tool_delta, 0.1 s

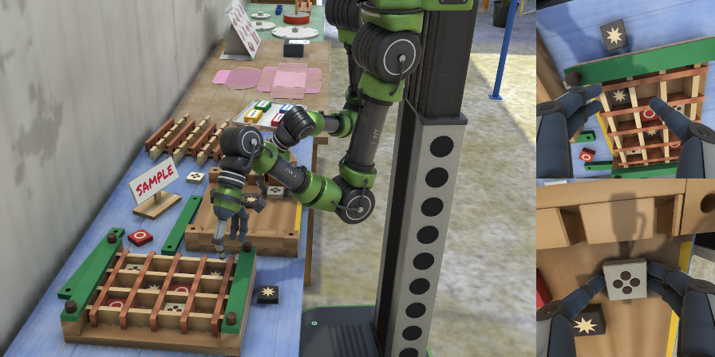R 28 874 1571, 2 100 0, 100 -2 -9, 52, tips 0 -34 145, 12 35 147, -12 35 147. L -82 761 1113, 0 100 0, -38 0 -92, 59, tips 0 39 145, 12 -38 146, -12 -38 146. Base. Camera 914, 0 47 88, 100 -1 0

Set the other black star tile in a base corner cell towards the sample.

R500500500500500500511t500492501i500503500m500503500 L500500500t500500500i500500500m500500500 B500500500
